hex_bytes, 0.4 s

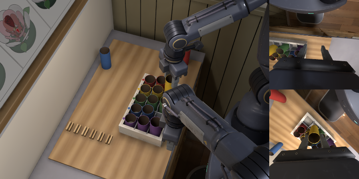R 115 998 746, 0 100 0, 44 0 -90, 39. L 107 993 509, 0 100 0, -34 0 -94, 50. Base. Camera 1183, -1 82 58, 100 1 0

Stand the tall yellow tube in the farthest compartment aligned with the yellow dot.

80180A8F0800800800B038008008008008008008BB800800800
